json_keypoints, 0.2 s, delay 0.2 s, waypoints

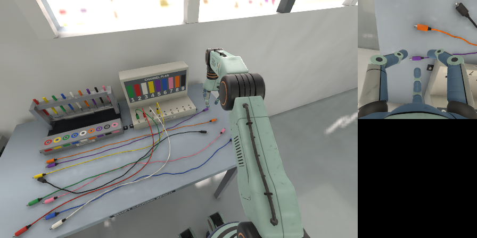R 559 -258 85, -17 1 -99, 41 91 -6, 48, tips 0 -32 147, 28 16 147, -28 16 147. Base. Camera 47 177 631, 62 -29 -73, -42 -91 0
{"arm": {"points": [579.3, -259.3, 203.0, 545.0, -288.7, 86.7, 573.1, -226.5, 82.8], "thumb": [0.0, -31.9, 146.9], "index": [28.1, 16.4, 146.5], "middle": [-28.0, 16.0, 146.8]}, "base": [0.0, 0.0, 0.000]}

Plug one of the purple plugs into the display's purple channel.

{"arm": {"points": [581.7, -239.8, 195.3, 559.7, -269.9, 79.4, 570.0, -230.4, 74.5], "thumb": [0.0, -17.6, 147.1], "index": [16.9, 9.8, 146.7], "middle": [-15.5, 9.2, 147.0]}, "base": [0.5, -0.1, 0.000]}
